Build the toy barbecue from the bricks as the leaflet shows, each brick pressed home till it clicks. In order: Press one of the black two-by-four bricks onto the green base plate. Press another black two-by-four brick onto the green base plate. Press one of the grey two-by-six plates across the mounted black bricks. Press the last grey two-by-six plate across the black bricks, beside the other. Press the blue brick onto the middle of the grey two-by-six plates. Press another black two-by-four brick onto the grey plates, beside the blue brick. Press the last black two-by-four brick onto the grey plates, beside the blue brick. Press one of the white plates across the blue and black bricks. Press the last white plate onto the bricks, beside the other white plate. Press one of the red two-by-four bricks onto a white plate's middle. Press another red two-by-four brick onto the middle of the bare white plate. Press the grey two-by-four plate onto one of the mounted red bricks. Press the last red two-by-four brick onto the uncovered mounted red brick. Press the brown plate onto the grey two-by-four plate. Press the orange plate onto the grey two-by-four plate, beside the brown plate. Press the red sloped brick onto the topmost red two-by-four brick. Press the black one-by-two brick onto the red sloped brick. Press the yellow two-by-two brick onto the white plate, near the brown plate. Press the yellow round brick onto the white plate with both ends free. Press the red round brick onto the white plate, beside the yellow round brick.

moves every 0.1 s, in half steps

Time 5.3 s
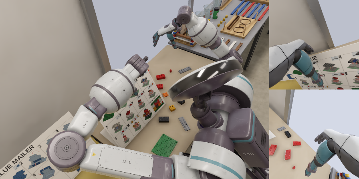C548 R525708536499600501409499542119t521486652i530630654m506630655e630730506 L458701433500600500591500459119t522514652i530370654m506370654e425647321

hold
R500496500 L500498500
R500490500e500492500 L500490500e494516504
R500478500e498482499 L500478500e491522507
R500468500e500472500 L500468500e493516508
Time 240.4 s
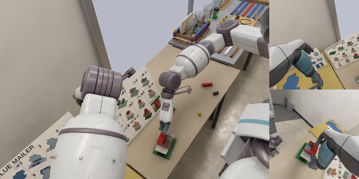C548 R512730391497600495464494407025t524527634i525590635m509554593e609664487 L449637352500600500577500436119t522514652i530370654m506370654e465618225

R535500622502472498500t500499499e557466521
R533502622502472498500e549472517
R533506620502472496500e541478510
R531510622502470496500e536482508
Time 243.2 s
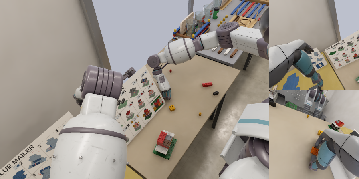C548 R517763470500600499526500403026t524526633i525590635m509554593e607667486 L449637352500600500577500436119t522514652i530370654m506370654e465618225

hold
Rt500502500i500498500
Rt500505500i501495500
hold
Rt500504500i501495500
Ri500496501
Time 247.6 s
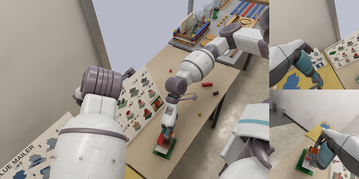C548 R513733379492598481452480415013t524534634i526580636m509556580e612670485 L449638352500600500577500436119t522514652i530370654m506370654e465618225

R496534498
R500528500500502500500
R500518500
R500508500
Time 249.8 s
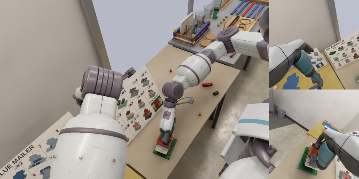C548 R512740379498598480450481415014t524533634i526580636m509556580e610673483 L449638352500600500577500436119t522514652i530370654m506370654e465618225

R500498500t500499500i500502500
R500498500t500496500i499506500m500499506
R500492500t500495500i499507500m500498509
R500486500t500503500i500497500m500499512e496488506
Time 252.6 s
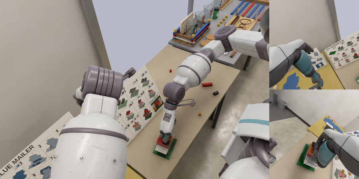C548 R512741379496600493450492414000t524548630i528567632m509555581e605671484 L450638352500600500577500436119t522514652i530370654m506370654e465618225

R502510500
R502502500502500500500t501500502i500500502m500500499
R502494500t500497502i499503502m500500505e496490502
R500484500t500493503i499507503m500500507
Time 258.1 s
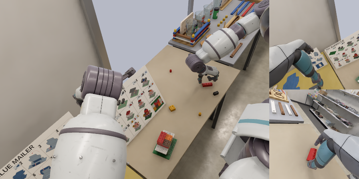C548 R590753485501599513600499503050t522510653i522606655m508554593e655643492 L449638352500600500577500436119t522514652i530370654m506370654e465618225

R500524498500502500500
R500522498
R500518500t500504500i500497500
R500512500t500505500i500495500
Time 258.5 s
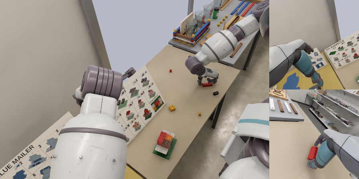C548 R590757485501599513600499502047t522512653i522605655m508554593e653645492 L449638352500600500577500436119t522514652i530370654m506370654e465618225

R500508500t500505500
R500504500t499505500i499495500
Rt499504500i499495500
Rt500504500i500495500
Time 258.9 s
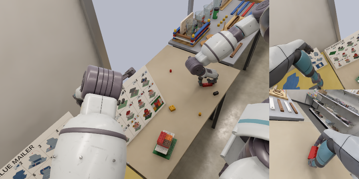C548 R590758485501599513600499502039t521517653i521599655m508554593e653645492 L449638352500600500577500436119t522514652i530370654m506370654e465618225

Rt500499500i500499500
Rt500506500i501494500m501500499
Rt501513499i502487499m501499496
Rt501520497i502481497
R498496498500502500500i502482497m500500496
R494490494500504500500t501520497i502480497m500500496
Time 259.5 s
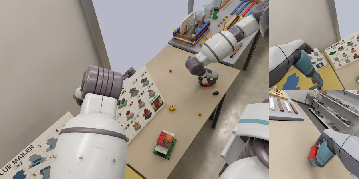C548 R590757484501599513600499502036t521519653i521597655m509554589e653645492 L449638352500600500577500436119t522514652i530370654m506370654e465618225

R481472479500512500500m500500496
R468452464500520500500m500500496
R451426445500532500500t502520497m500500496
R440410430500540498500e457486509
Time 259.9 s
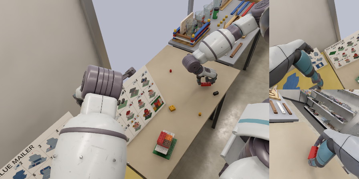C548 R585748478502599513599499489036t521519653i521596655m509554584e650644493 L449637352500600500577500436119t522514652i530370654m506370654e465618225

R431402420500546498500m500500496e447484511
R425404415500548500500e443486511
R425420413498550500500e442494507
R425440413498550500500m500502498e440502504
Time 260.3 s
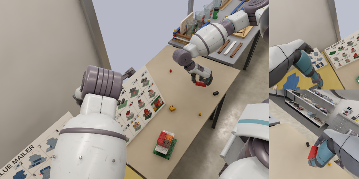C548 R571730461506599512590499457036t521519653i521597655m509554580e639642495 L449638352500600500577500436119t522514652i530370654m506370654e465618225

R425464413496552500500e438510500
R427484414496552500500e440518498
R427496413498550500500e444522495
R425500413498550500500e446524493
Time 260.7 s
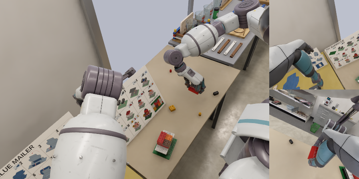C548 R557725444511599509570499429037t522519653i521597655m509556578e627644495 L449638352500600500577500436119t522514652i530370654m506370654e465618225

R425500411498550502500e450524493
R427502412498552502500e456524493
R427502411498552502500e460524492
R427498414498552502500e461520490
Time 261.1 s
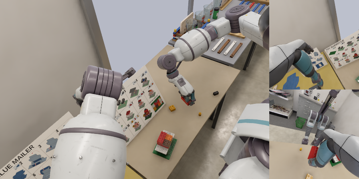C548 R542725426513599504542498409037t522519653i521597655m509556578e616649493 L449638352500600500577500436119t522514652i530370654m506370654e465618225

R427500414498550504500e463522488
R427502413500550504500e463522488
R427502413500550504500e461522488
R427500412498552502500e459520488
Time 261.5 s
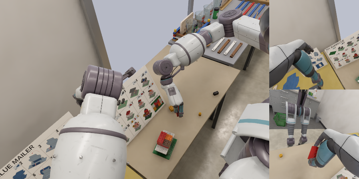C548 R527725409514599500509499400037t522519653i521597655m509556578e607653490 L449637352500600500577500436119t522514652i530370654m506370654e465618225

R427500411498552504500e459518486
R427500413500550504500e457516483
R429500416500548504500e453514481
R433504420498548504500e453514481
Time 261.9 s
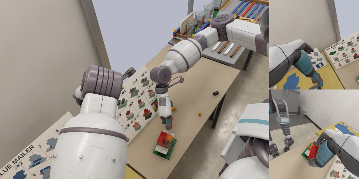C548 R513725391513599496475499403037t522519653i521597655m509556578e597656487 L449637352500600500577500436119t522514652i530370654m506370654e465618225

R442510432498542504500
R455520447500532504500
R472526466500520504500
R485530481500510504500
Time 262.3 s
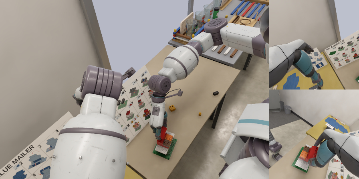C548 R504728380511599493454499411037t522519653i521597655m509556578e590659484 L449638352500600500577500436119t522514652i530370654m506370654e465618225

R494524492498504502500
R498514498
R500506502
hold
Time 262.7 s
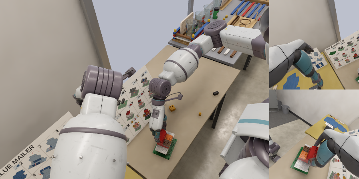C548 R503731379510599492452498412037t522519653i521597655m509556578e590661483 L449637352500600500577500436119t522514652i530370654m506370654e465618225

hold
hold
R502502498
R504502496500498502500
R504504496
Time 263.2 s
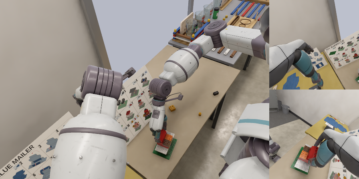C548 R503731379509599492453497412037t522519653i521597655m509556578e590662483 L449638352500600500577500436119t522514652i530370654m506370654e465618225

R502504498
R500506500
R500506500
hold
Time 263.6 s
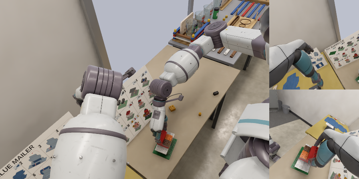C548 R504732379509599492453497412037t522519653i521596655m509556578e590662483 L449638352500600500577500436119t522514652i530370654m506370654e465618225

R500504500
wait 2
R500510500t501524496i503476496
R500516500t502535492i505466492m500500501
R500520500t502536492i505465492
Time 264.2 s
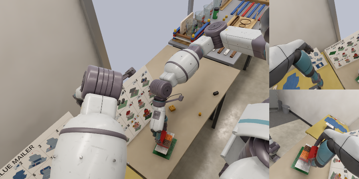C548 R504733379509599492453497412037t522519653i521596654m509556579e590662482 L450637352500600500577500436119t522514652i530370654m506370654e465618225

R500526500
R500530500t503536492e498508498
R502530500
hold
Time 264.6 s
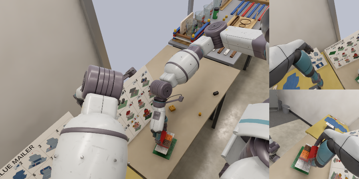C548 R504734379509599492453497412036t522519653i521596654m509556579e590662482 L450638352500600500577500436119t522514652i530370654m506370654e465618225

hold
hold
hold
R500514500
R500508500t502527495i504473495m500500499
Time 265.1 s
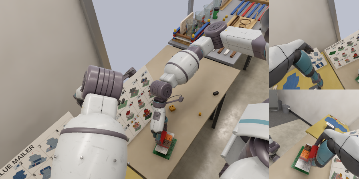C548 R504735378509599492453497412037t522519653i521596654m509556579e590663482 L450638352500600500577500436119t522514652i530370654m506370654e465618225

R500500500t500509499i501491499m500500499
R502496500t500499500i500501500m500500501
R502494500m500500501
R500494500
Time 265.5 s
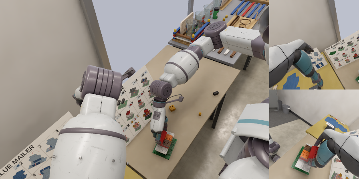C548 R504734379509599492453497412040t522516653i521598654m509556580e590663483 L449637352500600500577500436119t522514652i530370654m506370654e465618225

Rt500500499i500501500
R500498500t500498500i500502500
R500490500t500494500i500506500m500499504
R502480502t500493500i500507500m500498508
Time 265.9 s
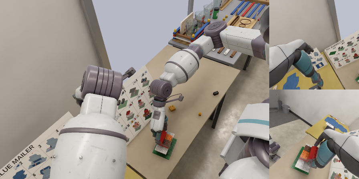C548 R504732379509599492453497412045t522513653i521602654m509555582e590662483 L449637352500600500577500436119t522514652i530370654m506370654e465618225

R510462509500502500500t500496500i500504500m500498509
R521452517500504500500t500504500i501497500m500500509
R542458537500508502500t500509500i501492500e558466530
R565476556502514502500t500512500i501489500
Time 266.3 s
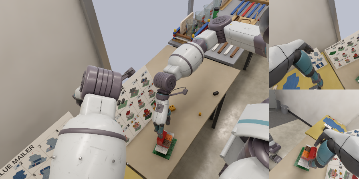C548 R509724384508599492450497414040t522516653i522599654m509555592e596657486 L449638352500600500577500436119t522514652i530370654m506370654e465618225

R584492573502518502500t500511500i500489500
R595498582500522502500m500500499
R599500588502522502500t500498500i499500500m500500501e661472524
R601500588502522502500t500499500i500499500e661464514
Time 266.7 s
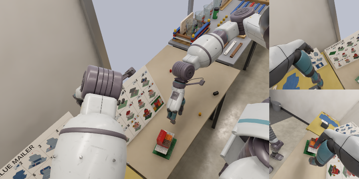C548 R528723400504600493437497422030t522523653i522592655m509555592e625652493 L450637352500600500577500436119t522514652i530370654m506370654e465618225

R599500586502522500500t500502500e660460502
R599504584502522500500t501512498i502488498m500500498e663460490
R599500586504522500500t500501500i500499500m499500500e660454477
R599502586502522500500t500501500i500499500e656450469
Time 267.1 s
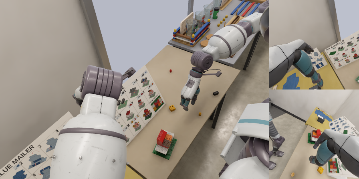C548 R548723418502600494426497433022t522528652i523587654m508555592e658644491 L449637352500600500577500436119t522514652i530370654m506370654e465618225

R599504586502522500500t499497501i499505501m500500501
R599510588502522500500
R599520586504522502500
R599536586504522500500
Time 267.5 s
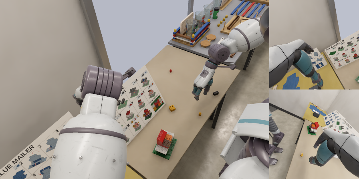C548 R568726435499600495416497445025t521526653i522590655m509555593e688634481 L449637352500600500577500436119t522514652i530370654m506370654e465618225

R599554586504520500500
R597566588502520500500
R597574586504522500500
R593574584504522500500
